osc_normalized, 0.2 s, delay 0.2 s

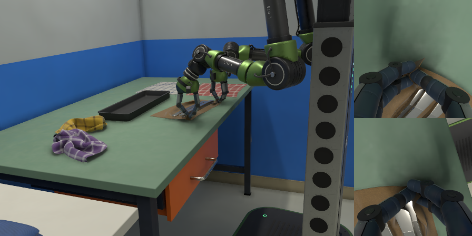R 386 -147 817, 0 0 -100, -97 24 0, 0, tips 0 -5 145, 12 1 146, -12 9 146. L 383 162 830, 0 0 -100, 91 42 0, 0, tips 0 5 145, 12 -5 147, -12 -5 146. Base. Camera -250 1322 1204, 49 -82 -28, -87 -50 -5

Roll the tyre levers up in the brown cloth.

[0.000, -0.001, 0.026, 0.000, 0.000, 0.000, 1.00, 0.000, 0.000, 0.000, 0.000, 0.000, 0.000, 0.000, 0.000, 0.000, 0.000, 0.000, 0.000, 0.000, 0.000, 0.000, 1.00, 0.000, 0.000, 0.000, 0.000, 0.000, 0.000, 0.000, 0.000, 0.000, 0.000, 0.000, 0.000]
